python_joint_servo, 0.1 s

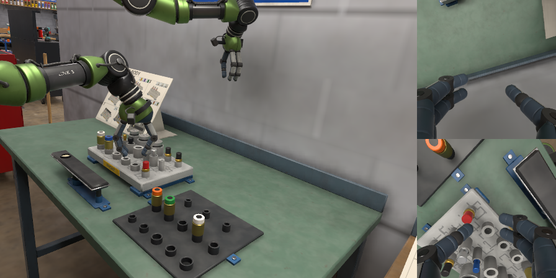R joints -45 -3 99 -30 -71 -127, 404 32 116, -2 1 -100, -100 8 2, 36, tips 0 -27 146, 12 26 147, -12 26 147. L joints 1 55 42 -40 -101 -88, 744 302 312, 0 0 -100, -17 99 0, 53, tips 0 36 146, 12 -34 147, -12 -34 147. Torso joints 837. Base. Camera 400 -798 440, 24 92 -32, 97 -23 9
right.servo_j([-0.785, -0.055, 1.730, -0.524, -1.236, -2.210])
right.gripper.move(0.036)
right.move_thumb(0.000, -0.027, 0.146)
right.move_index(0.012, 0.026, 0.147)
right.move_middle(-0.012, 0.026, 0.147)
left.servo_j([0.017, 0.954, 0.736, -0.699, -1.758, -1.528])
left.gripper.move(0.053)
left.move_thumb(0.000, 0.036, 0.146)
left.move_index(0.012, -0.034, 0.147)
left.move_middle(-0.012, -0.034, 0.147)
torso.move(0.837)
base.move(0.000, 0.000, 0.000)

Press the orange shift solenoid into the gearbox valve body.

right.servo_j([-0.612, -0.099, 1.742, -0.452, -1.127, -2.359])
right.move_thumb(0.000, -0.027, 0.145)
right.move_middle(-0.012, 0.026, 0.146)
left.servo_j([0.017, 0.954, 0.735, -0.699, -1.758, -1.527])
left.gripper.move(0.054)
left.move_thumb(0.000, 0.037, 0.146)
left.move_middle(-0.012, -0.035, 0.147)
